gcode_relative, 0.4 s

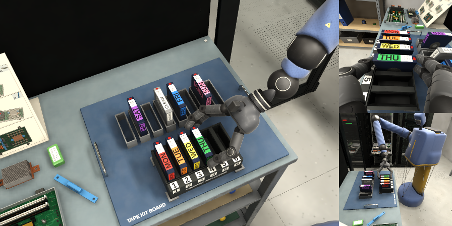R 627 366 101, 20 81 -55, 97 -23 0, 103, tips 0 -65 176, 15 60 178, -15 60 178. Base. Camera 322 666 900, 46 -30 -84, -60 -80 -4

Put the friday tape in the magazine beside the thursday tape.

G91 G1 X6.1 Y-1.8 Z32.9 A0.0 B0.0 C0.0 S118.5
M100 (thumb) 0.0 -3.4 0.0
M100 (index) 0.0 5.5 0.1
M100 (middle) 0.0 5.6 0.1
